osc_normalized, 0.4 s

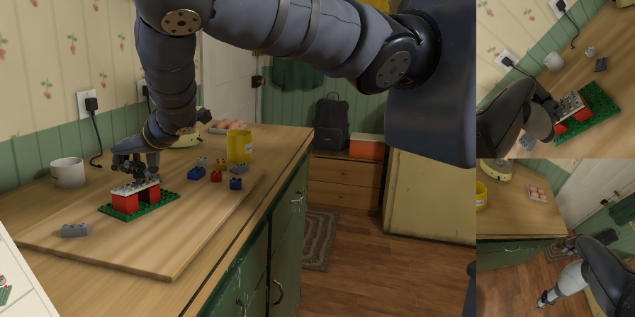R 463 -210 252, 0 0 -100, 100 0 0, 96, tips 15 -12 123, 21 106 124, 4 106 125, -13 107 122, -28 104 102. L 416 510 81, 20 9 -97, -89 -40 -22, 0, tips 21 -44 81, 17 -46 124, 6 -43 74, -10 -40 66, -22 -39 60. Base. Camera -374 703 390, 83 -46 -31, -49 -87 0

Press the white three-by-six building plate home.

[-0.023, -0.021, -0.005, 0.005, -0.005, 0.000, -1.00, 0.000, 0.000, 0.000, 0.000, 0.000, 0.000, 0.000, 0.000, 0.000, 0.000, 0.000, 0.000, 0.000, 0.000, 0.000, 0.001, 0.000, -0.070, 0.000, 0.000, 0.000, 1.00, 0.000, 0.000, 0.000, 0.001, -0.008, 0.002, 0.000, 0.000, 0.000, 0.000, 0.000, 0.000, 0.000, 0.000, 0.000, 0.000, 0.000, 0.000]
